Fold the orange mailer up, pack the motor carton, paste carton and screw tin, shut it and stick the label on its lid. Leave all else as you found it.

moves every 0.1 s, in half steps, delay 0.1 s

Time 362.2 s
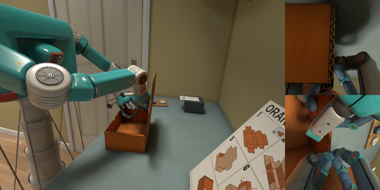C518 R503569414519582554572451549000t500495624i509500624m500506624r492500625e439523338 L491580420559580491455543578011t500508617i517500618m500484619r490500618e449537496

R498514499t500505497i492500496m500491495r509500495 L500508500t498491495m494529475
R498518499t500514491i480500487m500479486r521500486 Lt498491495i485501493m494529475
R500520497t500521485i470500477m500470475r531500475 L498510499t498491495i486501493m494529475
R500522497t500522483i469500474m500468472r533500472 L500512497t498491496i486501493m494529475
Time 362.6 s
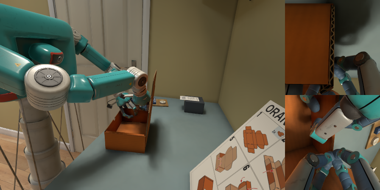C518 R503570414519582554572450549000t500497622i508500623m500506624r493500624e438524338 L491580420560580491455543578011t500508617i516500618m500484619r490500618e449537496

R498522499t500522485i470500476m500469474r532500474 L500514497t498492496i487501493m494529475
Rt500518488i475500481m500474480r527500480 Lt498492496m493529475
Rt500514492i480500487m500479486r522500486 Lt498492496i487501494m493529475
Rt500510495i486500492m500485491r517500491 Lt500488491i478500486m500525483r522500483
Rt500507497i490500495m500489494r512500494
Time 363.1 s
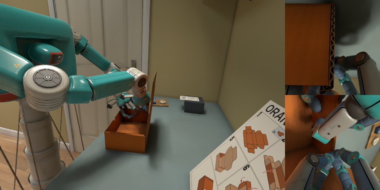C518 R503570414520581555572450549000t500497622i507500623m500505623r493500623e438525338 L491580420560579491455543578011t500508617i516500618m500484619r490500618e449537496

R500524500m500489494 Lt500491494i483500490m500521487r518500487
R500526500 Lt500496498i490500495m500514492r511500492
R498528499r513500494 Lt500500501i496500498m500509496r506500496
R500532497 Lt500503502i499500500m500505498r502500499
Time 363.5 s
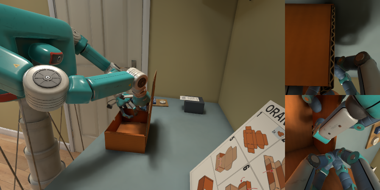C518 R503570414520581555571450549000t500497623i508500624m500506624r493500624e438525338 L491580420560579491455543578011t500508616i516500618m500484619r490500618e449537496

R500532497497500503500 Lt500504503i503500501m500502499r499500500
Ri488500494m500487493r514500493 Lt500504502i505500502m500499500r497500501
Lt500503502i507500503m500498501r497500502
Ri489500494m500488493 L500506500t500499501i503500502m500499502r499500502
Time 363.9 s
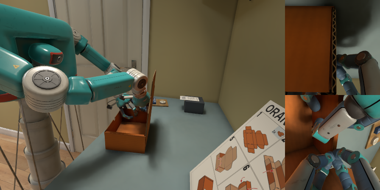C518 R503571413520581556571449548000t500497623i509500624m500506624r493500624e438525337 L491581420560580491454543578015t500512619i518500619m500483619r488500618e449538496

Rt500506497i489500495m500489494r513500494 Lm500499502
R500530497t500509495i486500492m500485491r516500491 L500502500501500498500t500499500m500500501
Rt500512493i481500489m500481488r521500487 L500500500t500500499m500501499r500500499
R498532496t500513492i480500488m500479487r522500486 L500498500t500502500i501500500m500500499r499500499
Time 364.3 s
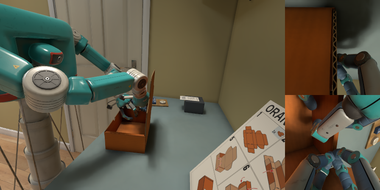C518 R503571413520581556571449548000t500497623i509500624m500506624r493500625e438525337 L491581420559580492454542578017t500512620i521500621m500482621r487500620e449538496

Ri479500487m500479486r523500485 L500496500t500503500i503500500m500498499r497500499
R498534496t500514491i478500486m500478485r524500484 L500494500t500503500
Rt500515490i477500485m500477484r525500483 L500492500
Rt500516489i476500484m500476482r526500481 Lm500501500
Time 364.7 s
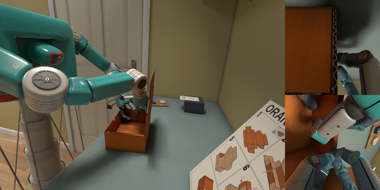C518 R503571413520580556571449548000t500497623i509500623m500506624r493500625e437526337 L491581419559580492454542578021t500515620i522500621m500481620r485500619e449538496

Rt500517488i474500483m500475481r528500480 L502496501
R498528496i474500482m500474480 Li502500500
R500514500m500474481
R499494504t500517489i476500484m500476483r526500482
